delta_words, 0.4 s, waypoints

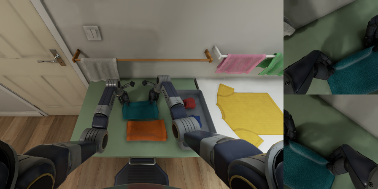R 67 733 444, -16 85 -50, -9 49 87, 1, tips 16 38 124, 22 54 125, 4 54 125, -12 52 120, -28 50 109. L -102 732 426, 26 86 -44, 9 -48 -87, 1, tips 15 -39 124, 22 -56 125, 4 -55 125, -12 -55 120, -27 -51 109. Base. Head 0 55. Camera 1559, 0 82 57, 100 0 0

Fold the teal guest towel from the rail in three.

R left 1 up 1 away 9 ccw 1 close 1t502522491i497488495m501494497r500500500l500501500 L up 1 away 4 tipnear 1 ccw 1 close 1t503478491i498512495m500505497r500500500l500500500 B500500500
